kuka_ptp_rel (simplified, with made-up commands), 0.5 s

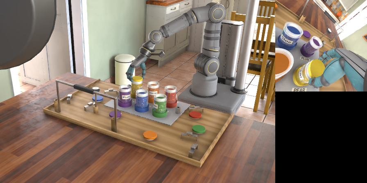R joints 34 -11 -13 127 16 29 -30, 343 -250 113, -1 0 -100, 87 -50 0, 52, tips 13 6 104, 20 71 105, 5 71 105. Torso joints 533. Base. Camera 1581 474 705, -78 -46 -42, -51 86 2

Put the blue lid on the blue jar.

PTP_REL {A1 -0.02, A2 11.70, A3 -0.94, A4 -16.87, A5 2.49, A6 5.86, A7 -0.65}
GRIP(66.2)
SET_thumb({thumb_x 0.0, thumb_y -4.7, thumb_z 0.1})
SET_index({index_x 0.0, index_y 5.7, index_z 0.0})
SET_middle({middle_x 0.0, middle_y 5.6, middle_z 0.0})
